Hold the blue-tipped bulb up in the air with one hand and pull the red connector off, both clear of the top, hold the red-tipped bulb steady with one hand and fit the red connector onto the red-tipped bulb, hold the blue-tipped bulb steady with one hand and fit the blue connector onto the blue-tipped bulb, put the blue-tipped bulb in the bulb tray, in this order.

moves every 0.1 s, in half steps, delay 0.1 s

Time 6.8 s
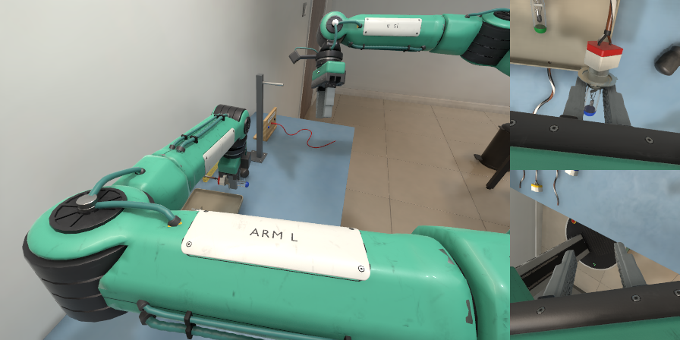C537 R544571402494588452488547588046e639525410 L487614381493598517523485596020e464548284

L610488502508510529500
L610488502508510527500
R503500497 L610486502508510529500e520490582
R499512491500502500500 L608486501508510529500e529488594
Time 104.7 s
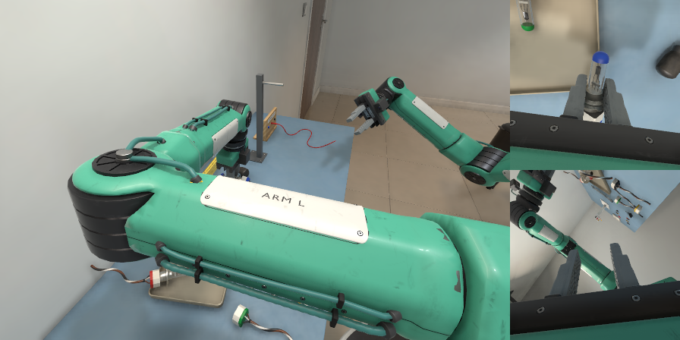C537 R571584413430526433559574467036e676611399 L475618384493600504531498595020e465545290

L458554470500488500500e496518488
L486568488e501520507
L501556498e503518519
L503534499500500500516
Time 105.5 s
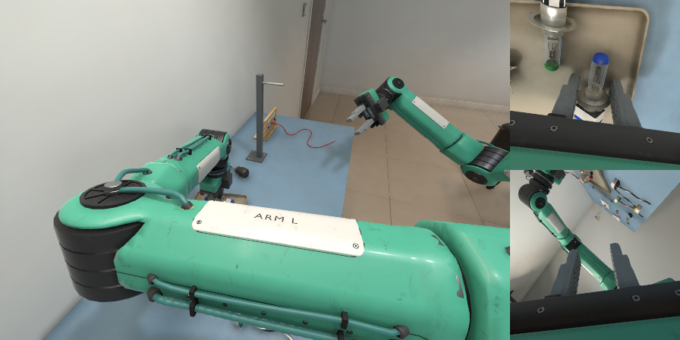C537 R571584413430526433559574467036e676611399 L467632378494600503524498597036e465550288

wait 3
L504496500
hold
L504498500
hold
hold
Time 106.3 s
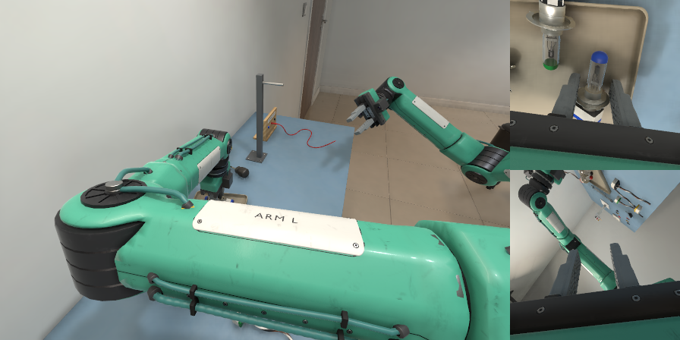C537 R571584413430526433559574467036e676611399 L468632378494600503524498597036e465550288

L504478500
L505454498
L505420498
L506398496
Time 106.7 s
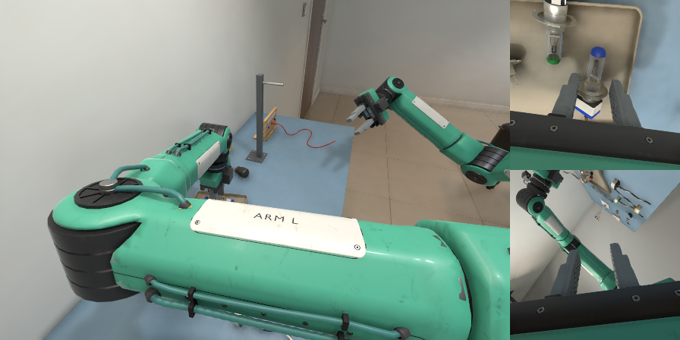C537 R571584413430526433559574467036e676611399 L468624378494600503524498597036e465547286

L505386498499500502500e500460494
L507388499e502460496
L505412498e502472501
L503440497e502482505
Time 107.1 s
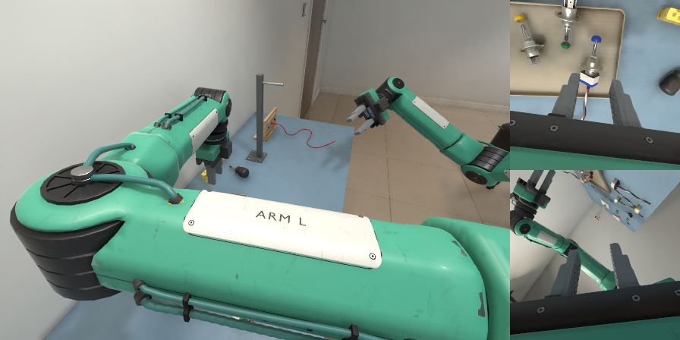C537 R571584413430526433559574467036e676611399 L469602378493600504525498597036e465540284

L503470497
hold
L503496499
hold
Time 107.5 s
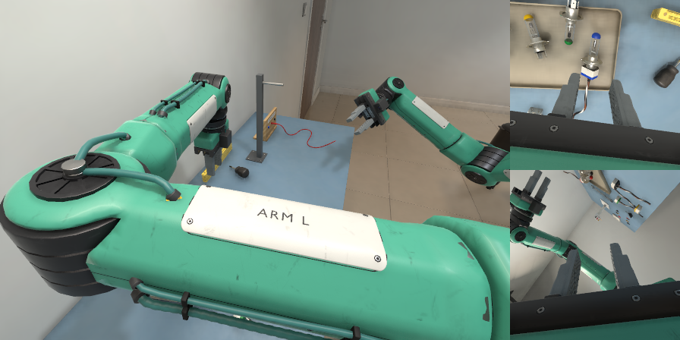C537 R571584413430526433559574467036e676611399 L469599378493600503525499597036e465539284

hold
hold
hold
hold
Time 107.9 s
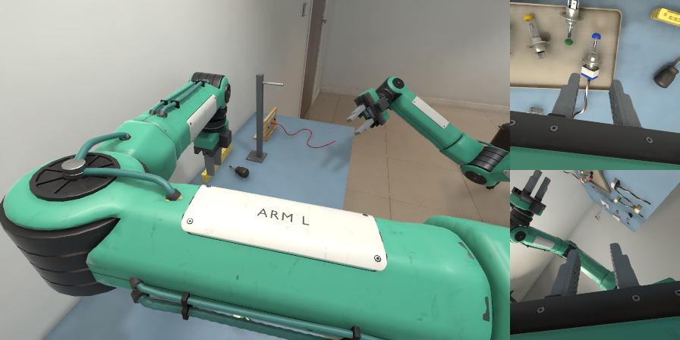C537 R571584413430526433559574467036e676611399 L469599378493600503525499597036e465538284

hold
hold
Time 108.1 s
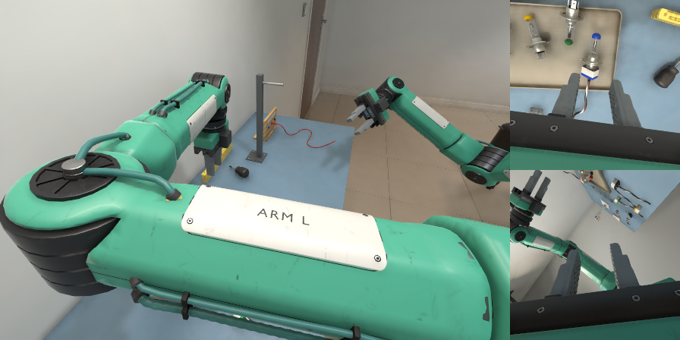C537 R571584413430526433559574467036e676611399 L469599378493600503525499597036e465539284

L503498499
done
